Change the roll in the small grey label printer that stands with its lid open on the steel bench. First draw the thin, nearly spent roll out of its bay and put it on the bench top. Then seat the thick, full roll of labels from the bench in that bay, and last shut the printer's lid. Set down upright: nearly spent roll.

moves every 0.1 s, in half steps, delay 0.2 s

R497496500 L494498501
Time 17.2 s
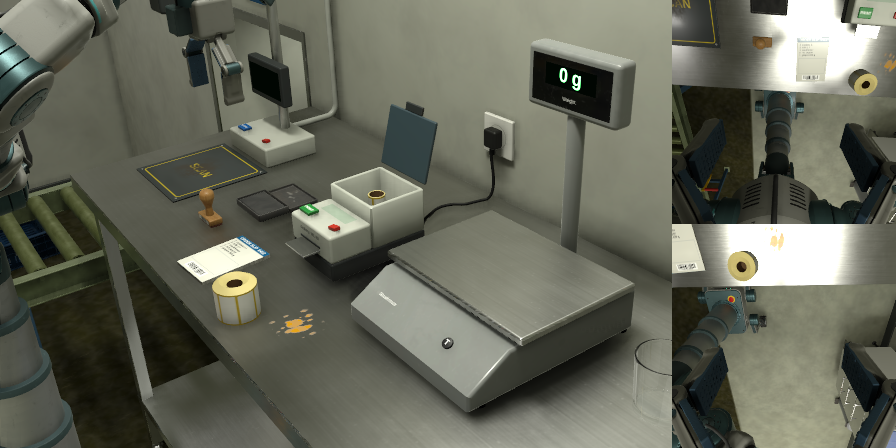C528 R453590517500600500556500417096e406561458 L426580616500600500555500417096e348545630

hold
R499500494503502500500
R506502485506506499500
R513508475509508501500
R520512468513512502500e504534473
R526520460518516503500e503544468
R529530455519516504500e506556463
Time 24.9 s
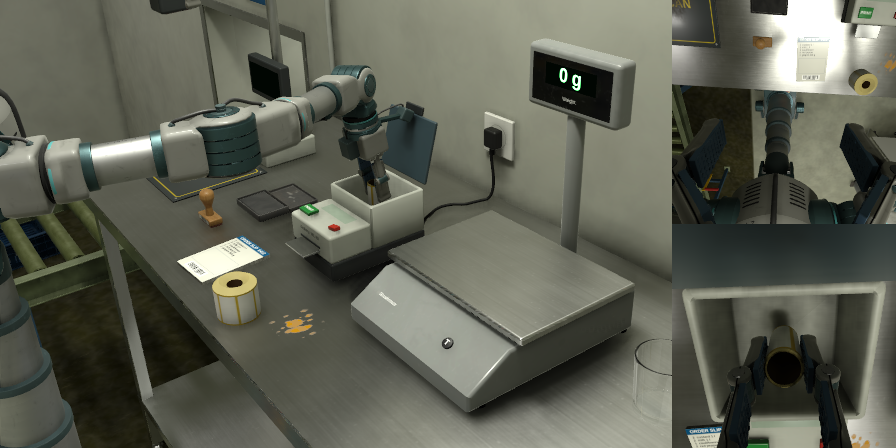C528 R508669597514598510553500415029e451611528 L426581616499600500555501417096e348545630

R474432457
R458472427
R452500408
R450516404499500502500
R449522406
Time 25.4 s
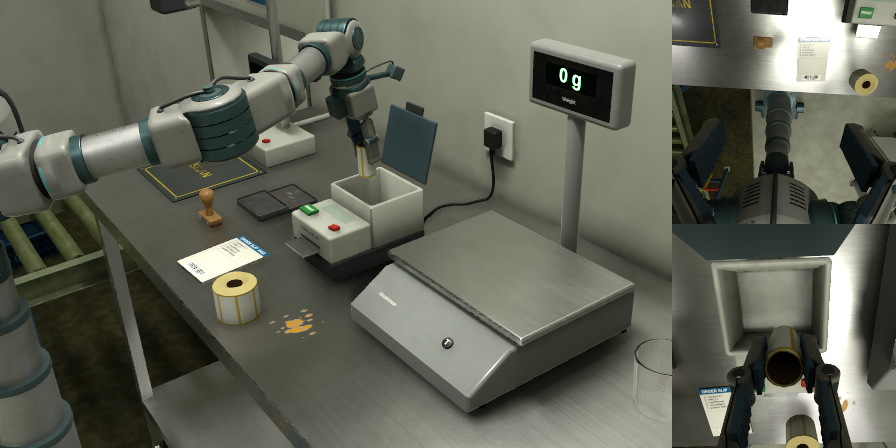C528 R504647591515598510553500415029e452601516 L426581617499600500555500417096e348545630

R448524407e484510401
R448524407
R446522406
R448522407
R449526408
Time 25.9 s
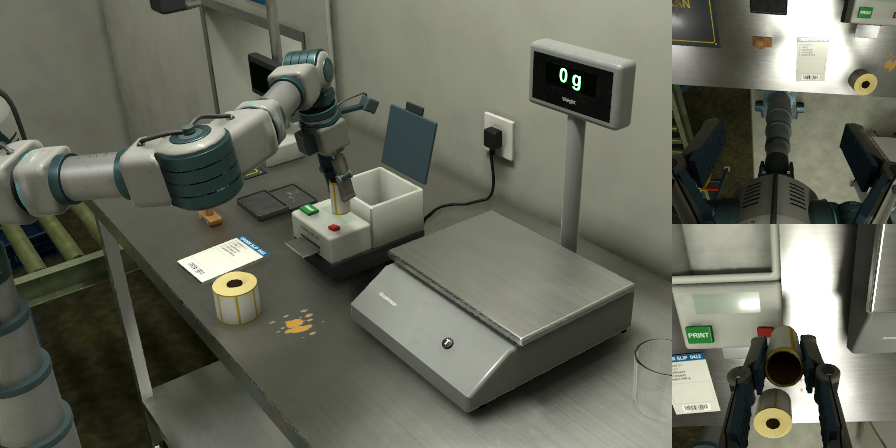C528 R490653563516598510553500415029e448604486 L426580616499600500555501417096e348544630

R454542416
R459560430
R474580457
R487590484
R494580498
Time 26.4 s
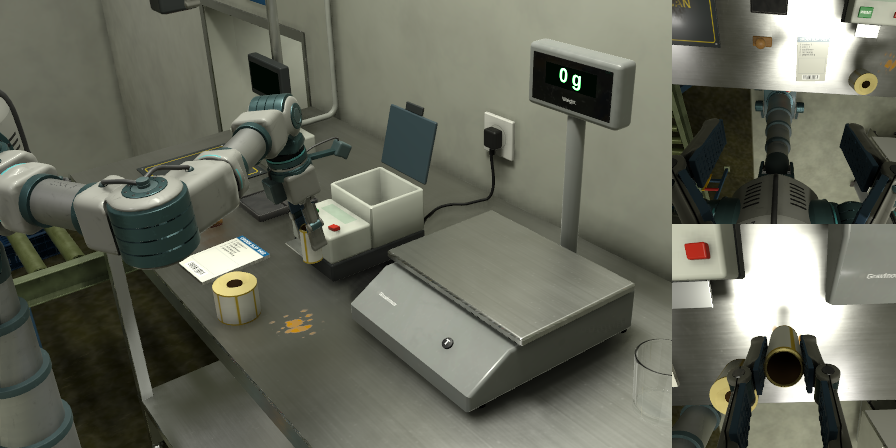C528 R478663540515598509553500415029e437611463 L426580616499600500555501417096e348545630

R496562499
R496544499
R496532499e505500506
R497522500e504500505
R497512500
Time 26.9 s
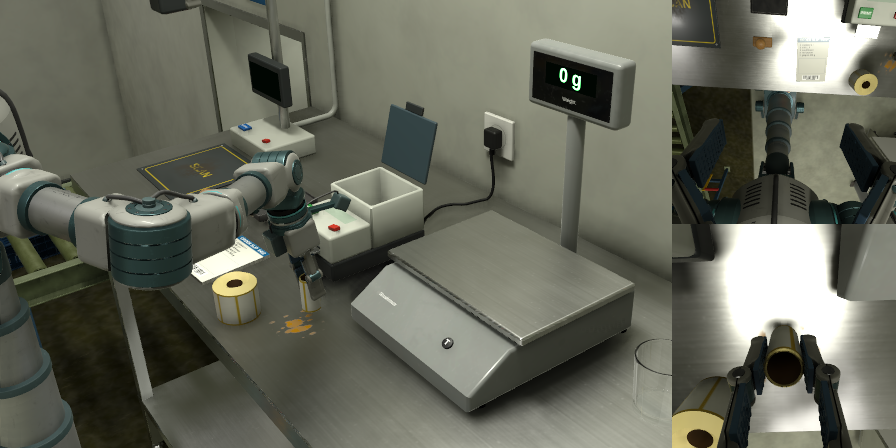C528 R477683538515599509553500415029e436616462 L426581616499600500555501417096e348545630

R496504502
R497498500
hold
hold
hold
hold
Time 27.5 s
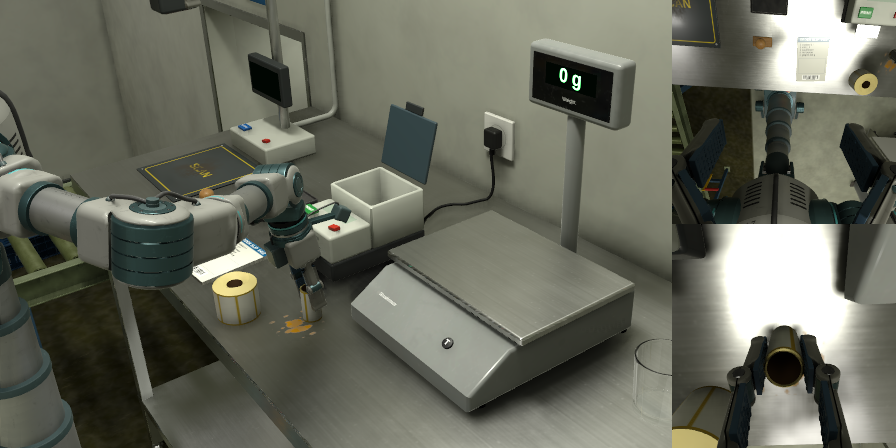C528 R477687538515598509553500415029e437616462 L426580616499600500555501417096e348545630

hold
R499496502
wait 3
R496498502
R496502502
R497506500
R497496500
hold
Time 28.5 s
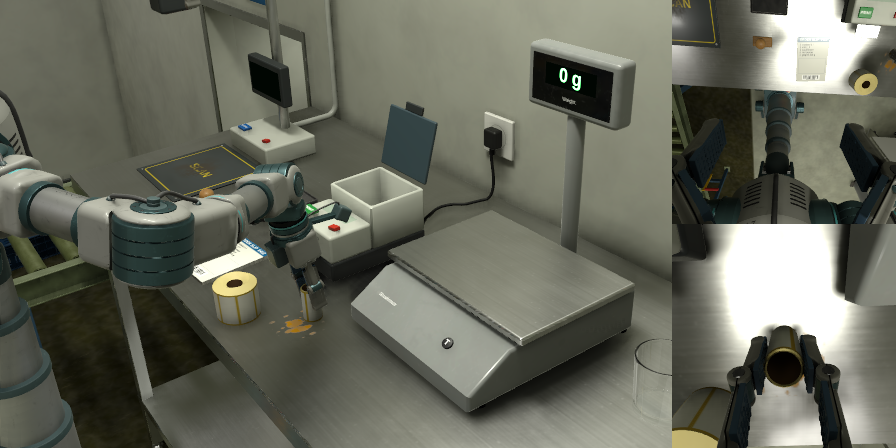C528 R477687538515598509553500415029e437616463 L426580616499600500555501417096e348545630

hold
hold
hold
hold
R497496500500500500531
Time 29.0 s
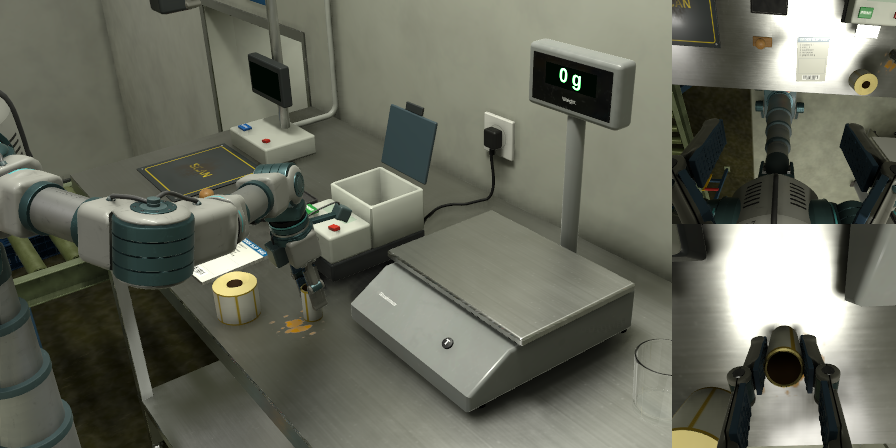C528 R477687538515598509553500415029e437616462 L426581616499600500555501417096e348545630

hold
hold
hold
hold
hold
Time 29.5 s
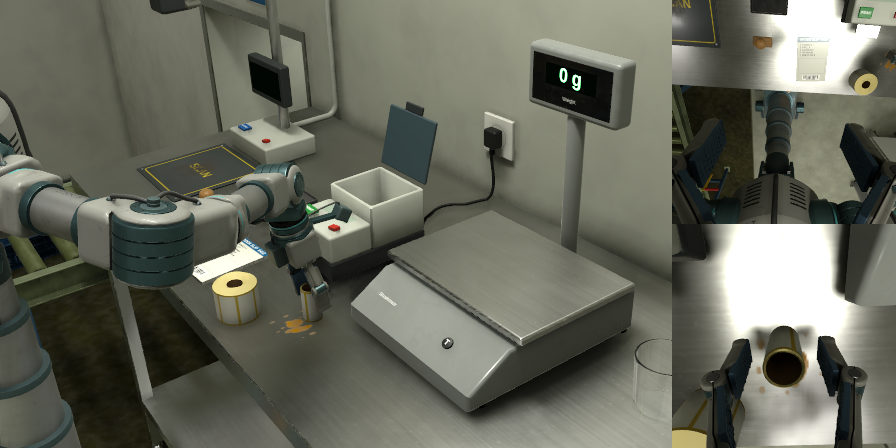C528 R477687538515599509553500415060e437616462 L426580616499600500555501417096e348545630

R496490499500500500504
R496474499
R497452500500500500511
R494426501
R483412503500500500511
R452424506
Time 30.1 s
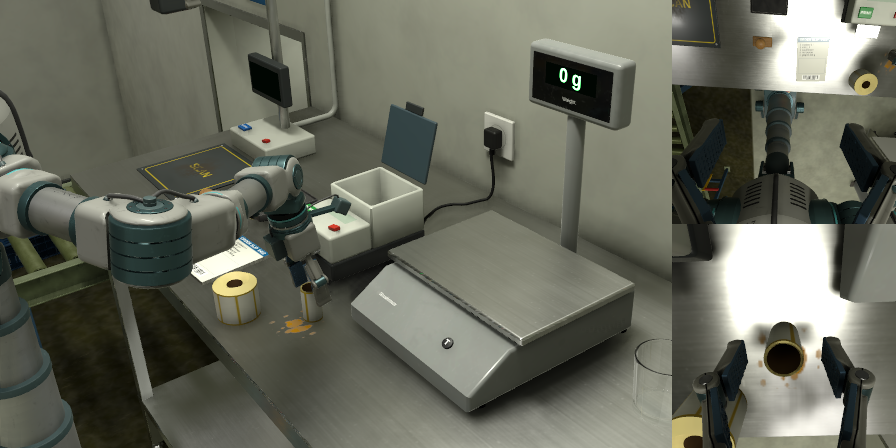C528 R477682538514599509553500415070e436615462 L426580616499600500555501417096e348545630

R422448511500500500509
R402474515
R398492514500500500507
R399500515499498502500
R410502513499498502503
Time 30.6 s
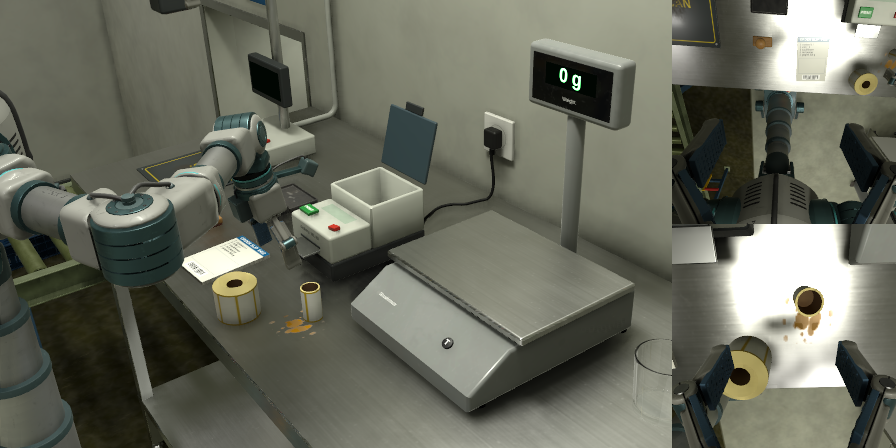C528 R462667540515598510553500415088e434612458 L426580616499600500555501417096e348545630

R432502511
R457500506
R476498503
hold
hold
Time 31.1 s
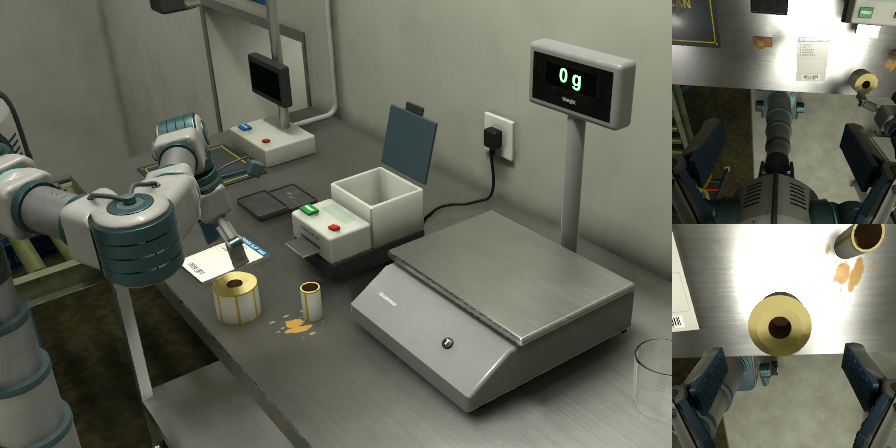C528 R443667543515598509554499416096e434613459 L426580616499600500555501417096e348545630

R502514504e502498504
R506530509e508504510
R508544510e511508512
R508550510
R505548506
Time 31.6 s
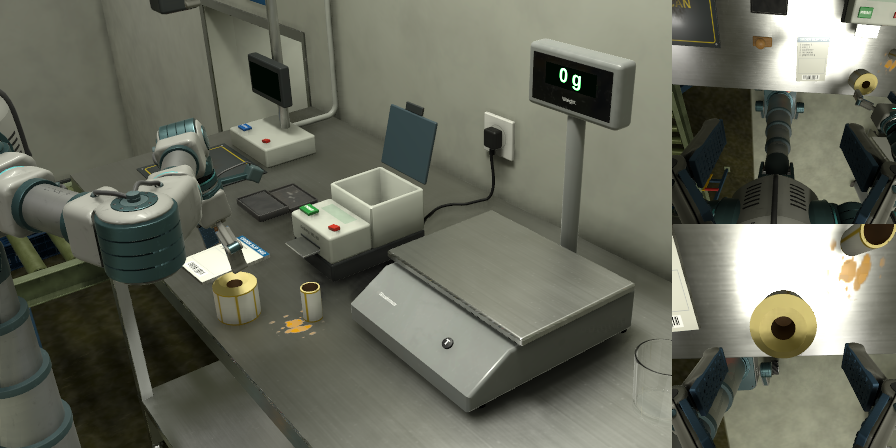C528 R442670543515598509554500416096e435613460 L426580616500600500555501417096e348544630

R500546503
R497538500
R497528500
R497514500
hold
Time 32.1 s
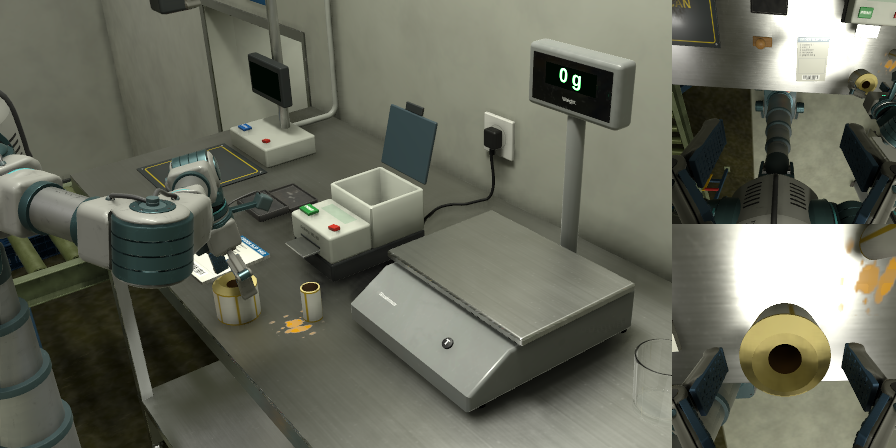C528 R444683545514599509554500416096e437616463 L426580616499600500555501417096e348545630

hold
R497496500500500500460
R497496500500500500460
R497498500500500500460
R497498500500500500460
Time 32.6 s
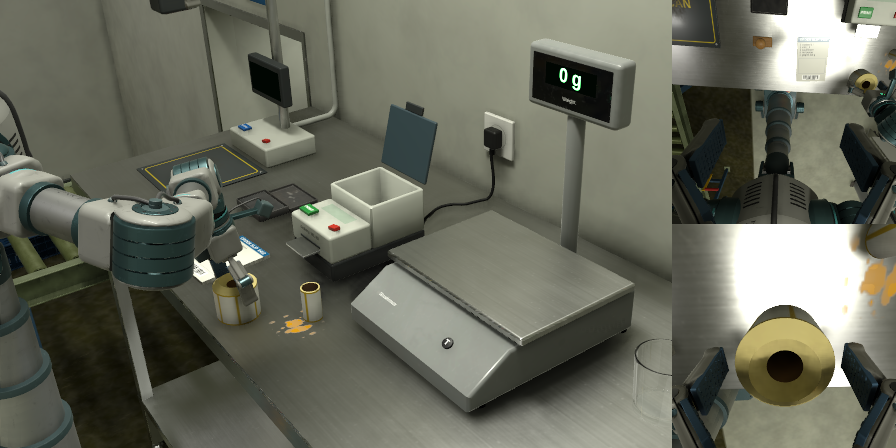C528 R445687545515599509554500416091e437617463 L426580616499600500555501417096e348545630

R497498500500500500490
R497498500500500500490
R497498500500500500490
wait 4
R497476500
R497452500
R497422500
R497402500
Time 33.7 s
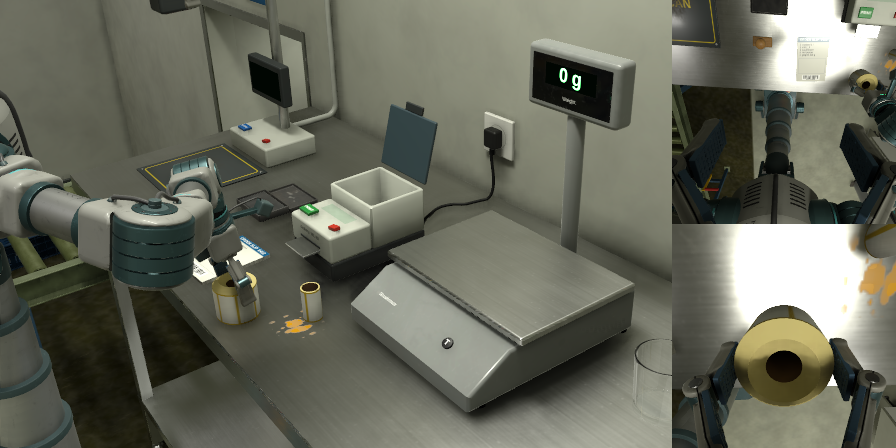C528 R444686545514599509554500416075e437617462 L426580616499600500555501417096e348545630

R506392509
R518396520e512466521
R542418541e526468543
R565442560e535470561
R574464569
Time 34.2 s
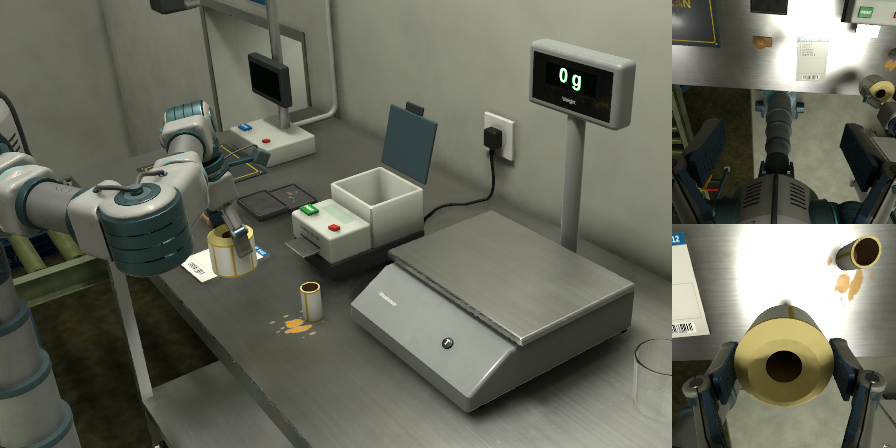C528 R446663546514598510554500416075e437610463 L426580616499600500555501417096e348545630

R579470572
R580476571
R578478569
R579480572e523488582
R581482573e520488587
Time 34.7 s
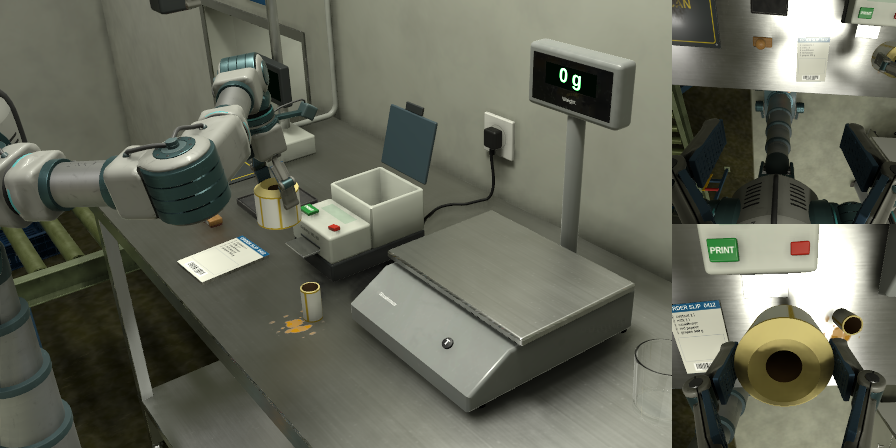C528 R465651562513599509554500416075e446604482 L426581616499600500555501417096e348545630

R582486574501502496500e515490591
R580488571
R577490568
R569490563
R552492548
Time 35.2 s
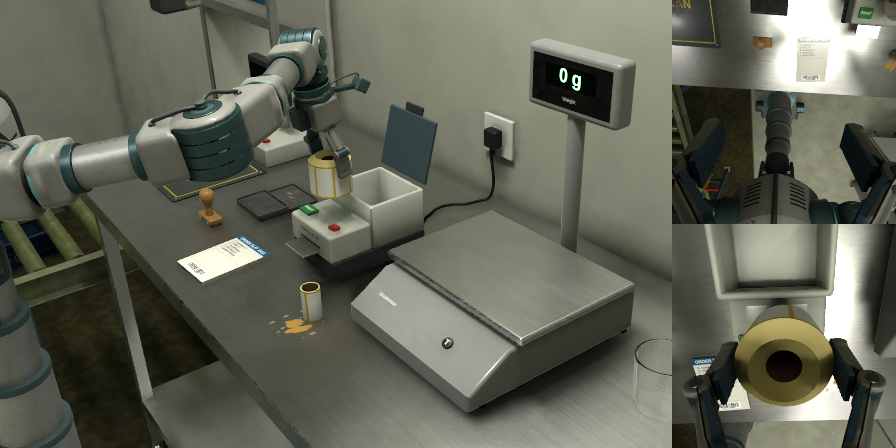C528 R490648583513599509553500415075e451601506 L426581616499600500555501417096e348545630

R534494531
R515494513
R503496502501502498500
R497496498
hold
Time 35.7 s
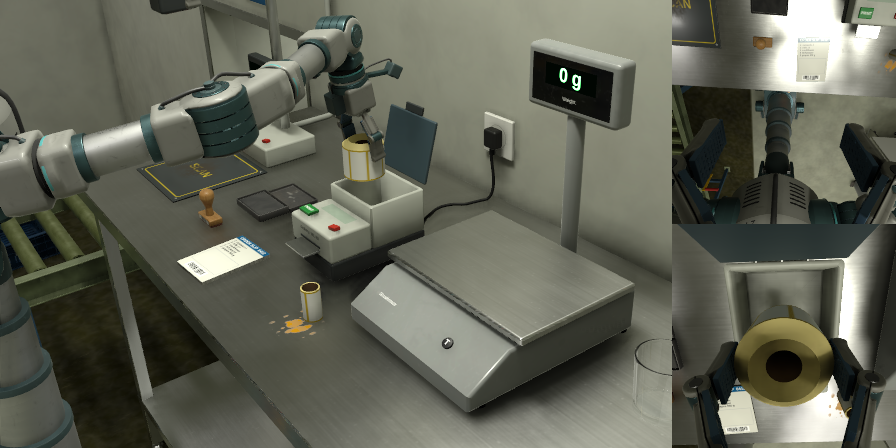C528 R504647595514599509553500415075e451601524 L426581617499600500555501417096e348545630

R499496502
R509506509
R517520514
R515538513
R508552510
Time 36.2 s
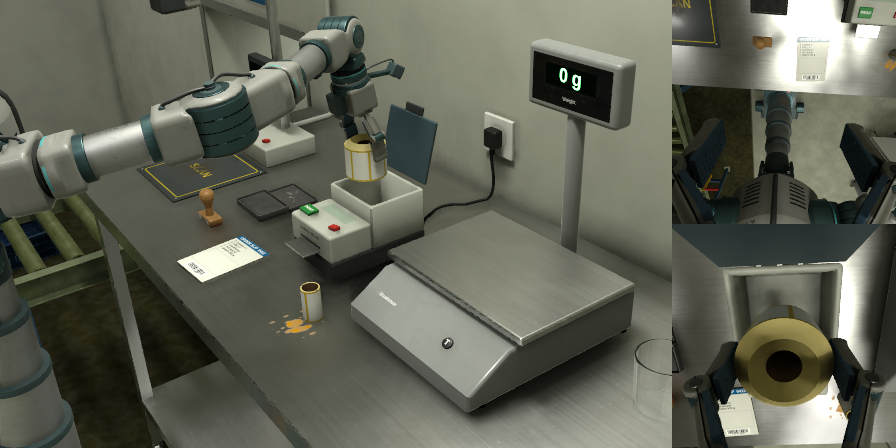C528 R505648595514599509553500415075e451602525 L426580616499600500555501417096e348545630

R500560503
R496560499
R494556498
R496548499
R496538499
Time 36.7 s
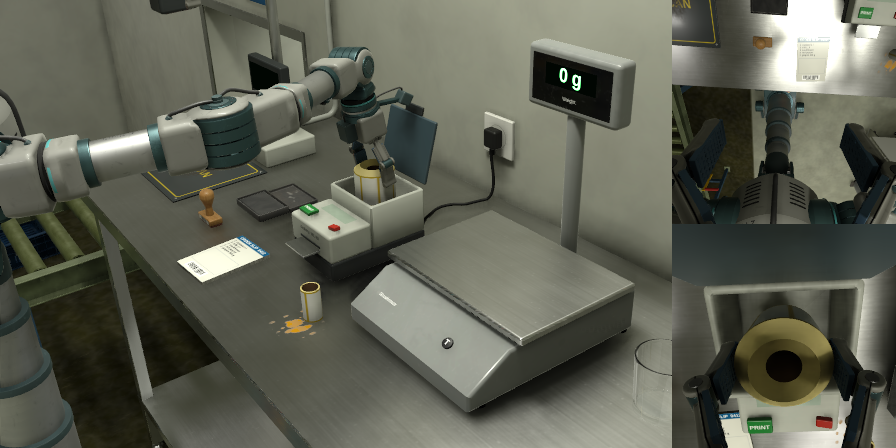C528 R508663597515599509553500415075e451609529 L426580616499600500555501417096e348545630

R496528499
R496516499
R496510499
R496504499
hold
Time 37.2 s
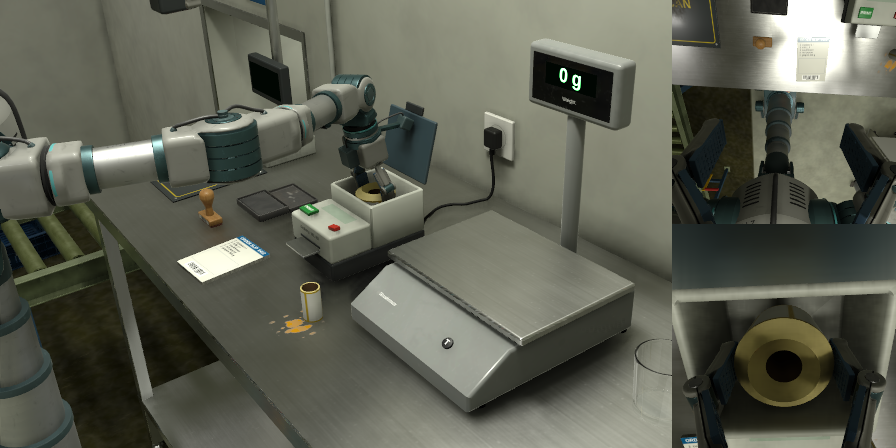C528 R508674597515598509553500415075e451615529 L426580616499600500555501417096e348545630

hold
R497496500
hold
hold
R496496499
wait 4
R496494499500500500510
R496496499500500500509
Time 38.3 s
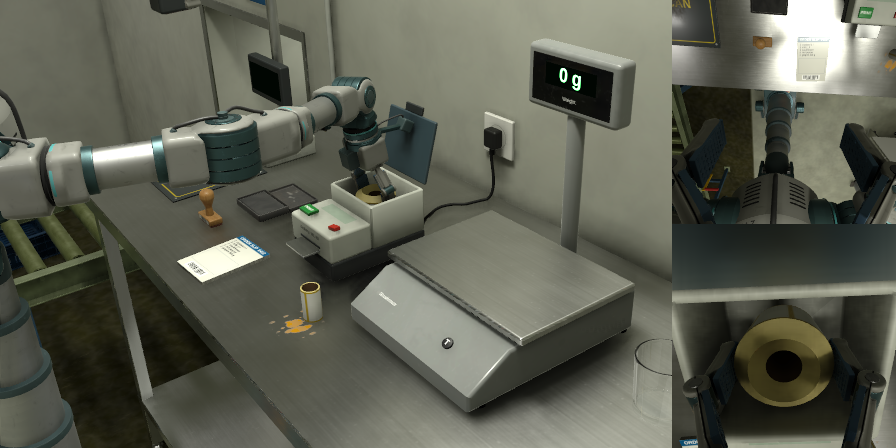C528 R508674597515598509553500415075e451615529 L426580616499600500555501417096e348545630

hold
hold
hold
R497486500
R496470499
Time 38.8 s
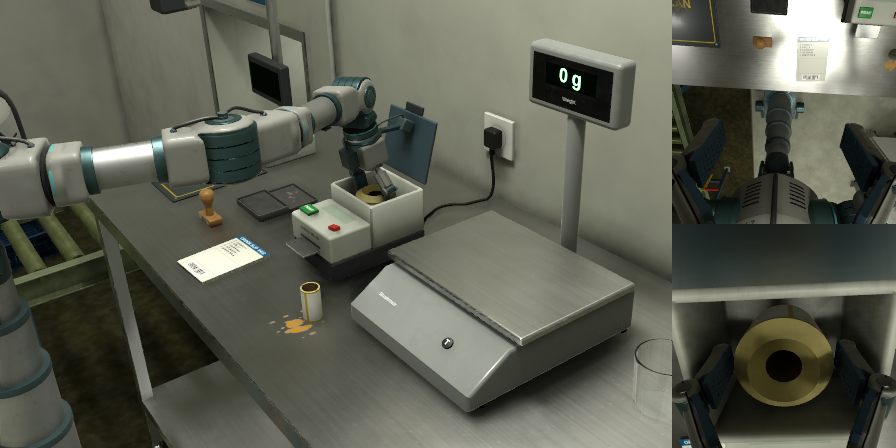C528 R508674597515598509553500415085e451615529 L426580616499600500555501417096e348545630

R496452499
R496438499500500500484
R500426503502500497500
R507422507505500489467
R512412511510500482500
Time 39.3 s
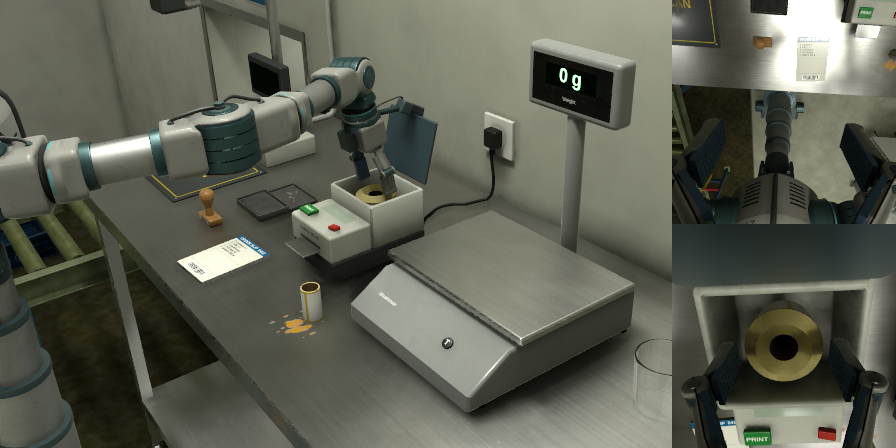C528 R508663597515598510553501415070e451611528 L426580616499600500555501417096e348545630

R518404513513500478460
R520398514514498476500
R519398515516500474466
R525402520516500474500
R534410524518500474500
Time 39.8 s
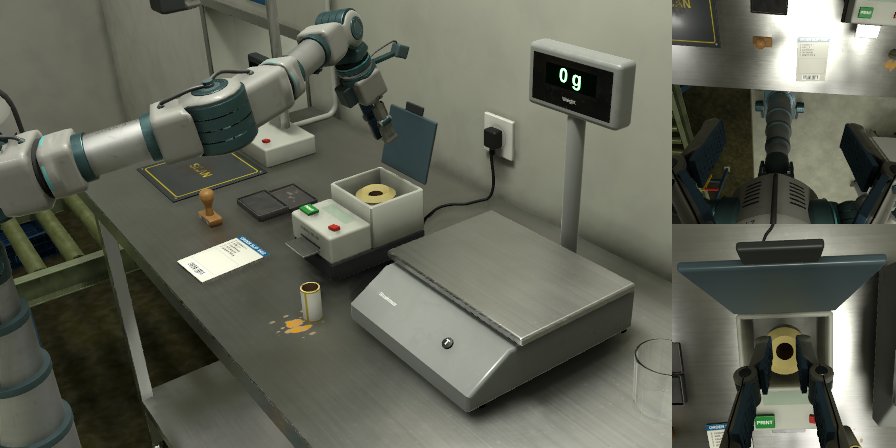C528 R513639600533592520553500415018e451601525 L426580616499600500555501417096e348545630

R546436532518500474500
R557470540516500474500
R557502540511500481500
R544528531
R527538521
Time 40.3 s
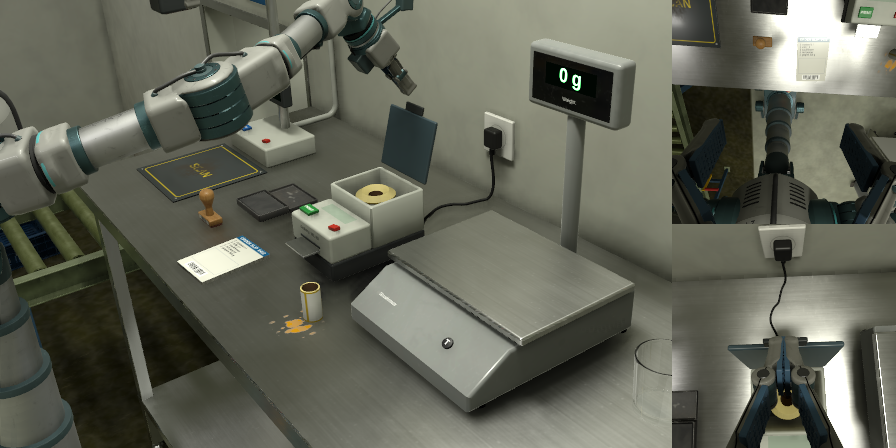C528 R526623608552579533553500415000e449596528 L426580616500600500555501417096e348545630

R517534514
R507522507
R499508502501500498500
hold
hold
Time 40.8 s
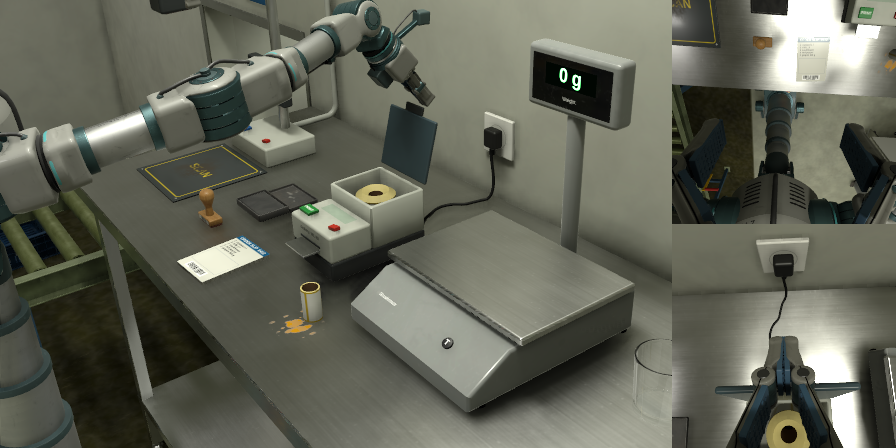C528 R533631613554577534553500415000e447601539 L426580616499600500555501417096e348545630

hold
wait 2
R491498499
hold
R494496498
hold
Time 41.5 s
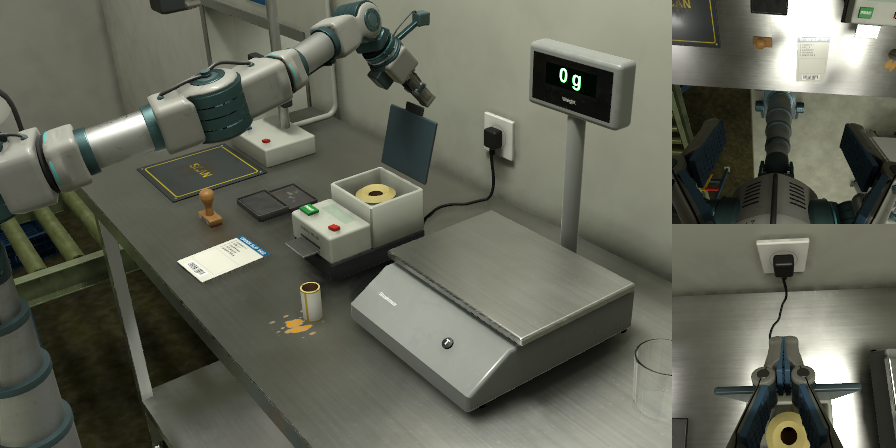C528 R533631613554577534553500415000e448601538 L426580616499600500555501417096e348545630

hold
R476498488498500503500
R457500477494500508500
R444498465491500513500
R437500461487500518500
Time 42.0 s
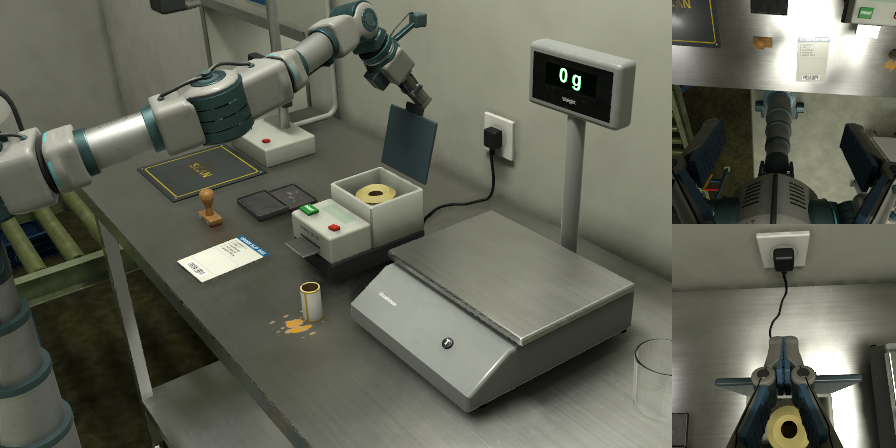C528 R530631611553578533553500415000e448601536 L426581617499600500555501417096e348545630

R435504460487500522500
R434512461486500524500
R438522464483500525500
R441530466484500526500
R446540469483500527500
